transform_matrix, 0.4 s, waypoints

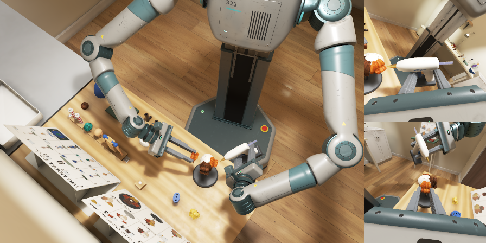R 484 -84 156, -2 86 -52, 100 0 -3, 29. L 417 112 212, -88 -12 -45, -43 58 69, 48. Base. Camera 978 92 1423, -44 -18 -88, -32 95 -3
right matrix: 0.028 0.999 -0.020 0.484 0.515 0.003 0.857 -0.084 0.856 -0.035 -0.515 0.156; gripper: 0.029
left matrix: -0.174 -0.432 -0.885 0.417 -0.805 0.580 -0.125 0.112 0.567 0.690 -0.449 0.212; gripper: 0.048
base: 0.000 0.000 0.000

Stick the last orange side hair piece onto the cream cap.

right matrix: 0.002 1.000 -0.014 0.483 0.503 0.011 0.864 -0.071 0.864 -0.008 -0.503 0.152; gripper: 0.021
left matrix: -0.175 -0.433 -0.884 0.418 -0.805 0.580 -0.125 0.111 0.567 0.690 -0.450 0.212
base: 0.000 -0.001 0.000
